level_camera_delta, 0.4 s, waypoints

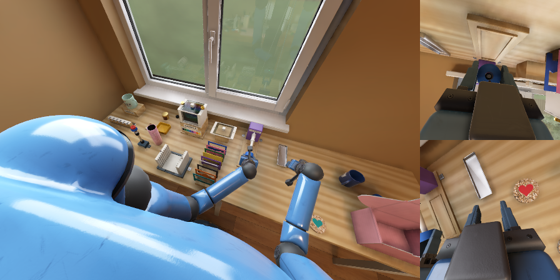R 463 712 355, 24 82 51, 82 12 -57, 46. L 239 758 441, 26 66 70, -94 1 34, 50. Base. Camera 842, 0 80 61, 100 0 0

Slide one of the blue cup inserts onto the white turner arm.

R500500500 L506500515500500500490 B500500500
